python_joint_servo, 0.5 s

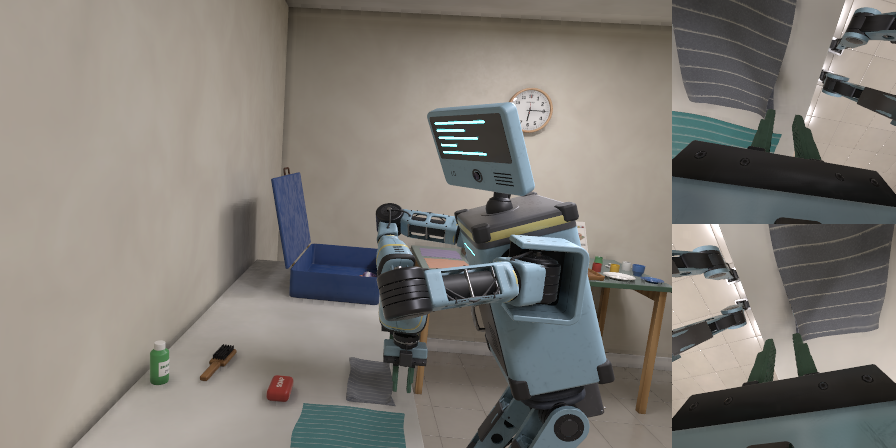R joints 116 19 -126 125 -106 59 17, 314 -84 47, 0 0 -100, 100 2 0, 25. L joints 109 33 -121 130 69 -67 14, 306 131 47, 0 0 -100, -100 -3 0, 25. Torso joints 462. Base. Camera 395 1332 662, 9 -98 -16, -99 -11 6
right.servo_j([2.032, 0.336, -2.206, 2.184, -1.843, 1.022, 0.298])
right.gripper.move(0.025)
left.servo_j([1.908, 0.569, -2.109, 2.276, 1.203, -1.170, 0.237])
left.gripper.move(0.025)
torso.move(0.462)
base.move(0.000, 0.000, 0.000)

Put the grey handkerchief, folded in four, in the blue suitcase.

right.servo_j([2.039, 0.358, -2.168, 2.130, -1.768, 1.045, 0.374])
right.gripper.move(0.045)
left.servo_j([1.901, 0.591, -2.073, 2.286, 1.210, -1.194, 0.393])
left.gripper.move(0.045)
